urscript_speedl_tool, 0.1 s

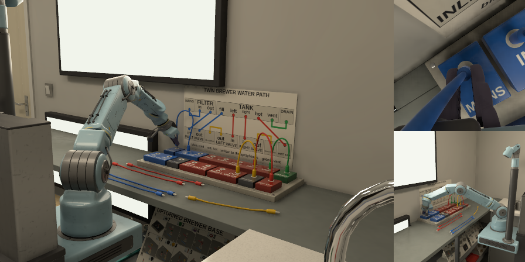R -95 396 1717, 48 84 27, 49 0 -87, 12. Base. Camera 474, 0 19 98, 100 -2 0

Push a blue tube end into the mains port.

speedl(in_tool([-0.025, 0.000, 0.032, 0.00, 0.00, 0.00]), a=5)
rq_move(255)
set_base([0.000, 0.000, 0.00])
